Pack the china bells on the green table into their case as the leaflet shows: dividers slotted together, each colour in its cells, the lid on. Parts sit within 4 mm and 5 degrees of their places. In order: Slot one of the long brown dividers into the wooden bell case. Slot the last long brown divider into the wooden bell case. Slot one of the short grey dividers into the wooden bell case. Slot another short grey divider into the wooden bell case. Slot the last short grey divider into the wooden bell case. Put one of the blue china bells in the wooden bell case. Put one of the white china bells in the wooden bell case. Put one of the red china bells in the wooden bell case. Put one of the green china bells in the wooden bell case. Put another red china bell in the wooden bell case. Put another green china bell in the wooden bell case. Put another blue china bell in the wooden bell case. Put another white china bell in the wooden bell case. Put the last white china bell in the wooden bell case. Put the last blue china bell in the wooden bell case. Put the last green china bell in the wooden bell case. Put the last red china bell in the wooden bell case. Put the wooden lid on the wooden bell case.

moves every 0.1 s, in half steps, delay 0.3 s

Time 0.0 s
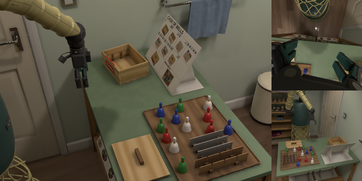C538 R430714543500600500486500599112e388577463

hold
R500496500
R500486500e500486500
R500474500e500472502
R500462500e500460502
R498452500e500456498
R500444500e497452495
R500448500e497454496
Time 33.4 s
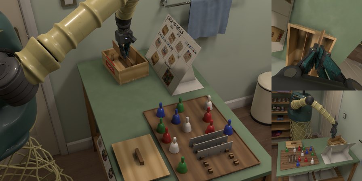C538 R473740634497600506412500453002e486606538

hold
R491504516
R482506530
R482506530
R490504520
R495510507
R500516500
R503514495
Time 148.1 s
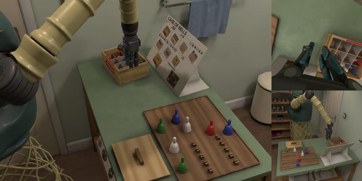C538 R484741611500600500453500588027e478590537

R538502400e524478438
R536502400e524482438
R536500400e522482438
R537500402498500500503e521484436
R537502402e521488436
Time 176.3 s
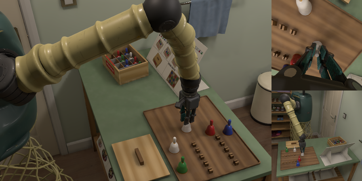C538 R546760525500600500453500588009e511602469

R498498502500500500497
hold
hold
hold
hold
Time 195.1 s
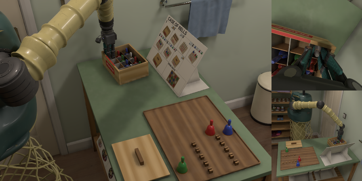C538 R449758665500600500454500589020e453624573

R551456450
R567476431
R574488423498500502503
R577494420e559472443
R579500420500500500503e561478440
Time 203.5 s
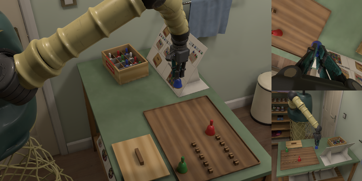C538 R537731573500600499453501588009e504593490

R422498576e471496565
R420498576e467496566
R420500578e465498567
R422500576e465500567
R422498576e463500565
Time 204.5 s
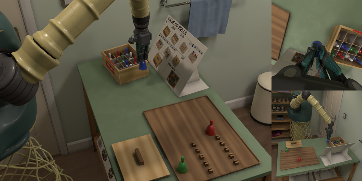C538 R495731614500600499453501588009e485590527

R422500576
R422500576e457518556
R423504573e460524553
R425508573
R435512563
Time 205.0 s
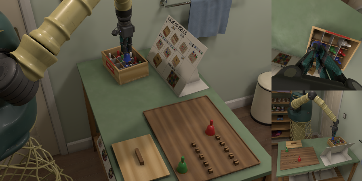C538 R472731637501600499453501588009e470594547

R447510550
R465508530
R485504515
R495502505
hold
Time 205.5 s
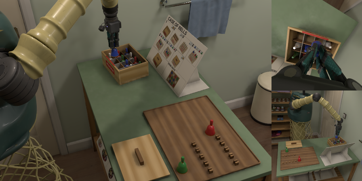C538 R456734652501600499453501588009e459600560

hold
hold
hold
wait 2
R498516500
R498534500e508524507
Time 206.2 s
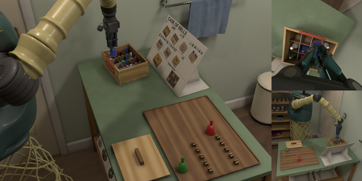C538 R455734653500600500453501588009e459600560

R498552500
R500562500
R498566498
R498564498
R500558500
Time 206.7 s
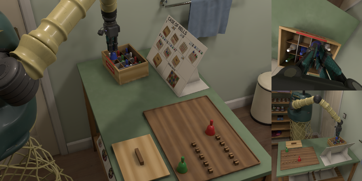C538 R455743653500600500453501588009e460605562

R500550500
R500534500
R498518498e506516501
R498504500e507506496
Re502502500
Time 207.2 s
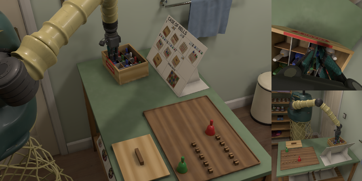C538 R455758653500600499453501588009e459616567

hold
hold
R500504500500500500511
hold
hold
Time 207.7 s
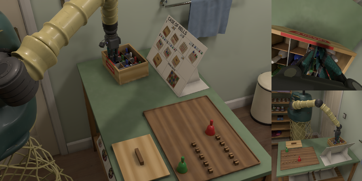C538 R455759653500600500453500588009e460618567

R500498500
hold
hold
hold
R500480500
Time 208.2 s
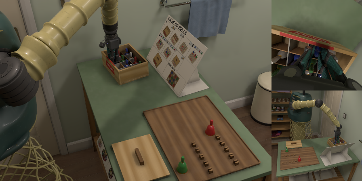C538 R455760653500600500453500588020e460618567

R500456500
R500432498
R500422492
R512432471
R527454441500500502503e531444451
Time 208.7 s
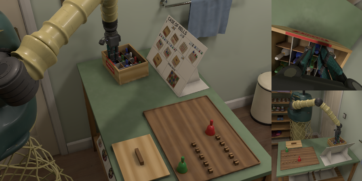C538 R455751653501600500453500588020e459611565

R536474417e541450442
R543486403e539452441
R542494399498500500500e537456441
R542498399e535462444
R544502397e533466444
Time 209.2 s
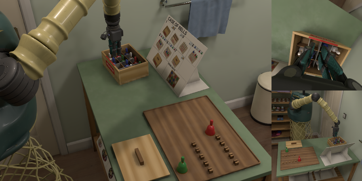C538 R461740639500600501453499588023e464599555

R544502399498500500503e533468442
R544502399e532472440
R544502399500500500504e528472441
R542502397e528474441
R542500399e528476441
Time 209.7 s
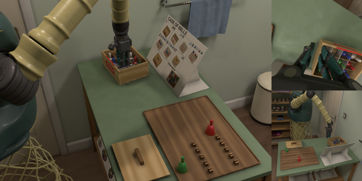C538 R473740611500600500453500588026e473588540

R544502399498500498500e526478439
R544500399e526480437
R542500399
R542500399498500500503
R542502399
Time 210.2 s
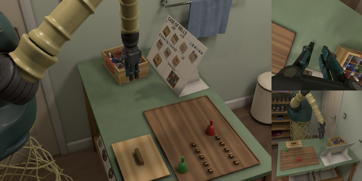C538 R484741584500600501453500588027e481580523

R544502399498500500504e524488428
R544500399e523490426
R542500397e521490426
R542500399500500498500e521492424
R543502401500500498503
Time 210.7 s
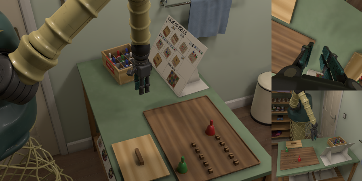C538 R496741556499600500453500588031e488576504

R544502399
R544500397e514500413
R542500399e514502409
R542500399e512504410
R544500399e507506407
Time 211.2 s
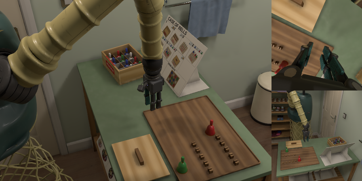C538 R508741528500600501453499588034e493574482

R542500399498500500503e503508405
R542500399e500510404
R542500399498500498505e496512405
R544500399e492514404
R543500401e489516406
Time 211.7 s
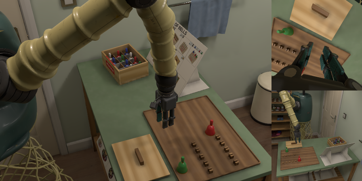C538 R519741501499600501453499588036e496576455

R540500406e488516413
R535500415
R528498437
R518498461
R509498484
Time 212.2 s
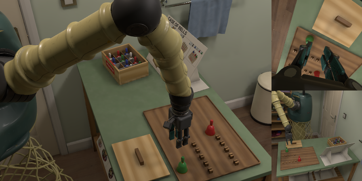C538 R531742472500600501453499588039e493581423

hold
hold
R500498502
hold
hold
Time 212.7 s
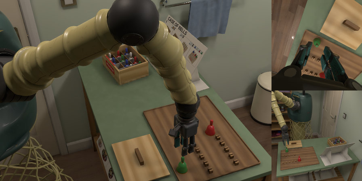C538 R534742467500600500453500588039e492582419

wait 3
R498514500
R496532501e519520510
R496554501e530534518
R498568500e537542529
R500564500
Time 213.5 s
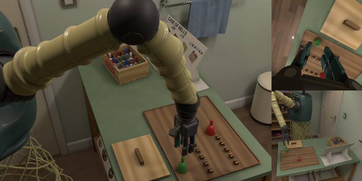C538 R534744467500600500453500588039e494584421

R500548500
R498526502
R496512503
R498504500
hold
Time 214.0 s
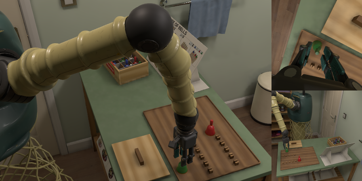C538 R534759467500600500453500588039e501592427

hold
R498498500500502500469
hold
R498500502500500500500
R500500500
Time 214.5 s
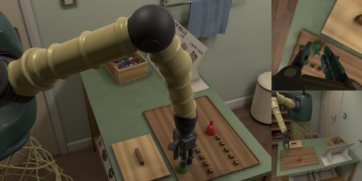C538 R533761467500600500453500588039e502593429

hold
hold
R498500500500500500497
hold
hold
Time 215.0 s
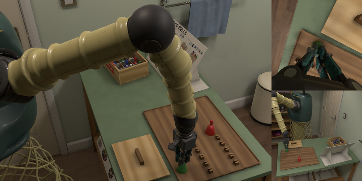C538 R533760467500600500453500588009e502593428

hold
hold
R500478502
R498452502e476472472
R497422505e459454462
R494402509e449442462
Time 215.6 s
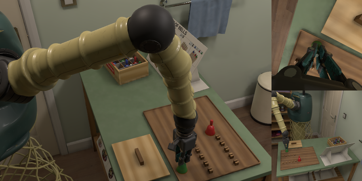C538 R533761467500600500453500588009e502593428

R486400532e452438484
R475414558e464442512
R468440582e481454545
R461464598e496466568
R456482603e507476582
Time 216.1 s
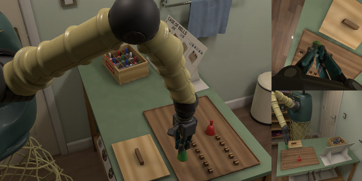C538 R531738471500600500454500589009e490577423

R456492603e511482590
R457498605e510488594
R455500606e508492594
R455500608e503494593
R457500605e501496592
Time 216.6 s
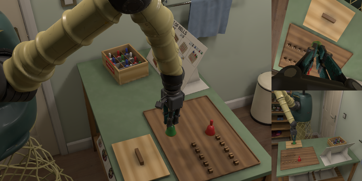C538 R521731497500600499453501589009e491570446

R457500605e497498593
R457498605e495498591
R455498606e492502588
R457500605e489504584
R455500606e487508582
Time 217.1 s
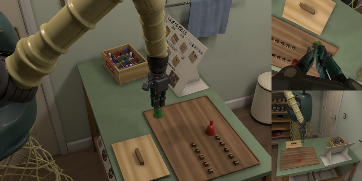C538 R510731523500600499453501589009e491569468

R457498605e484508579
R456498603e484510579
R456500603e483512577
R457500605e481514575
R457500605e480516572
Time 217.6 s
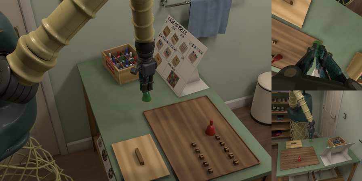C538 R499731551500600499453501589009e487570492

R456498603
R456498601
R456500603e479522566
R457500605
R458500603
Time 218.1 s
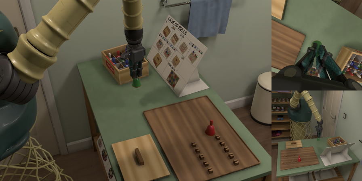C538 R486731582500600499454501589009e479574517

R456498603
R454498604e476532560
R456500601
R458504603
R458508601
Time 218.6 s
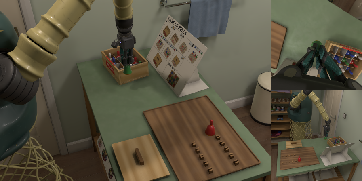C538 R474731610500600499453501588009e472582535

R463512587e477540554
R470512570
R483508544
R490504522
hold
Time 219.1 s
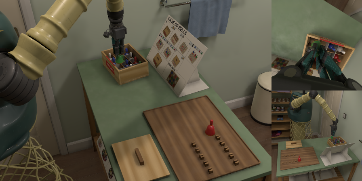C538 R464733634500600499453501588009e466590549

hold
hold
hold
R500500500
hold
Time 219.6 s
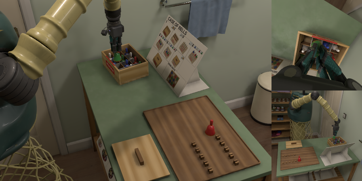C538 R462734640500600499453501588009e463594553

hold
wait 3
R498516500
R498534500
R500552500
R500560500
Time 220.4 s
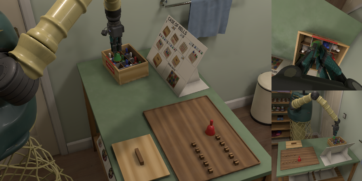C538 R462735640500600500453500588009e463595554

R498566498e508546519
R498564498e508546517
R502558500e504542518
R500548502e499534516
R500534500e498522511
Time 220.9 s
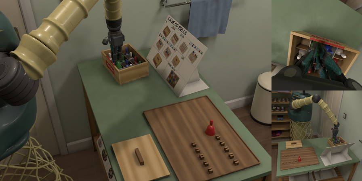C538 R461752640500600499453501588009e465606559

R500520498e499512506
Re500504502
hold
hold
R498504500500500500511
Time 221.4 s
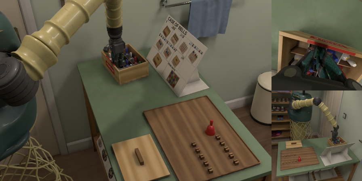C538 R462759640500600500453500588009e465611561

hold
hold
hold
hold
hold
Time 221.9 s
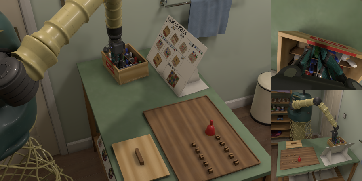C538 R462760640500600500453500588020e464611562

hold
R500478500
R500454500
R500432498
R503424493
R524434477
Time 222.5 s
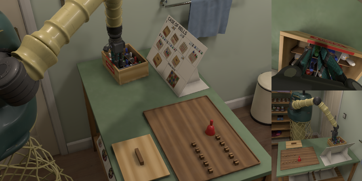C538 R462755640501600500453500588020e464608560

R544454454498500502503e536460447
R562474434e549470441
R573488421500500500500e550474436
R575496419e548480437
R571500420e546486439
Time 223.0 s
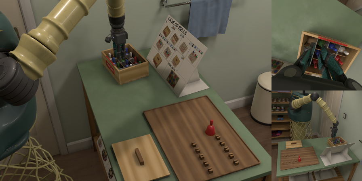C538 R468741633500600500454500589023e467597552

R573500421e546488439
R577500418498500500504
R575502419
R575502419
R573502419e542496430
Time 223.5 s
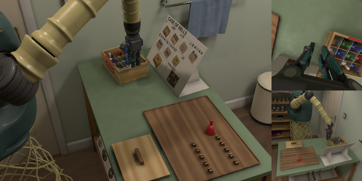C538 R488740612500600500453500588023e480591535

R573500419500500500503e542498428
R575502417e538500429
R573500419e536502429
R573502421e534504429
R575500421e532506428
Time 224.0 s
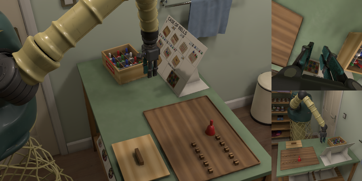C538 R508740589499600500453499588030e492590517

R575502419e530508426
R573500419500500498504e528508427
R573500419e526510427
R573500419500500498505e524514428
R575502417e524518428
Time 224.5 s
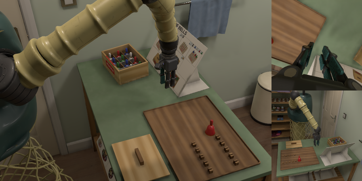C538 R530741565500600500453500588031e503592492

R575502419e522518428
R573502419e518520431
R573502419498500500503e514520432
R573500419e513522434
R573500419e511522436
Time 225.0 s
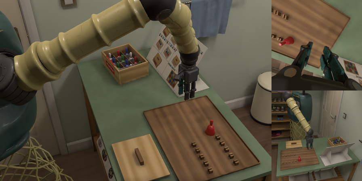C538 R549741545500600500453500588035e508595475

R566500425e510524443
R558500437
R542500455
R523500473
R510498490
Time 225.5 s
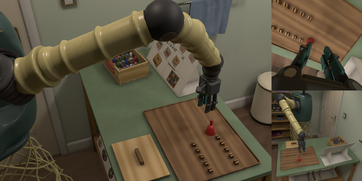C538 R568742524499600500453500588038e511602457

hold
hold
hold
hold
hold
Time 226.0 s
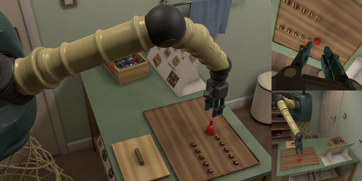C538 R573742519500600500453500588038e512604453

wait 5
R496514501
R496532501
R498554500
R500568500e517544515
R498564500
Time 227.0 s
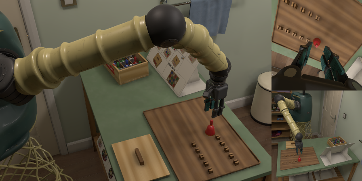C538 R572745519500600500453500588038e513606454

R500548498
R498528500
R498514500
R498504500
hold
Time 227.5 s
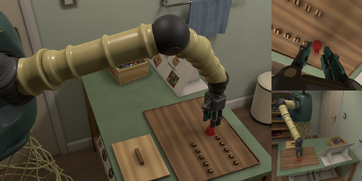C538 R572759519500600500453500588038e516614458

hold
R498498500500500500470
hold
hold
hold
